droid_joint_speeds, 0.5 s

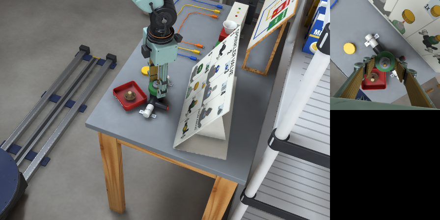R joints -29 56 86 0 38 165, 804 438 78, 0 0 -100, 70 -71 0, 66. Torso joints 228. Camera 1111 -443 1083, -18 60 -78, 93 36 6

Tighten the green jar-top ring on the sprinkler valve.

[0.00, 0.00, 0.00, 0.00, 0.00, -0.08, 0.55, 0.000]
